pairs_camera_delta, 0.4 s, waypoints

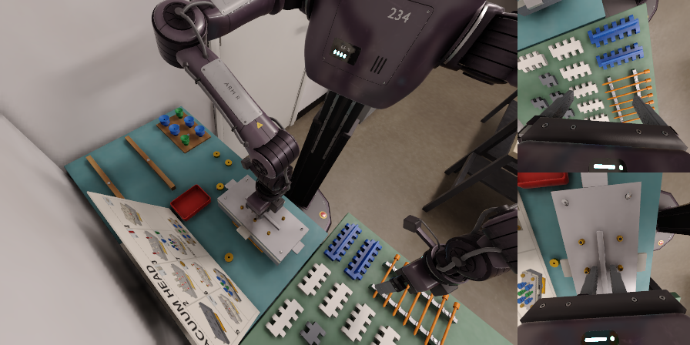R 13 113 688, -9 55 83, 70 -56 45, 22. L 331 246 548, -10 55 83, 92 -28 29, 110. Base. Camera 740, 9 -55 -83

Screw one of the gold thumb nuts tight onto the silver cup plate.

R: position x=-17 y=-50 z=-3 rotation rx=+1.3 ry=-7.3 rz=-10.8 grip=+18 | L: position x=+0 y=+0 z=+0
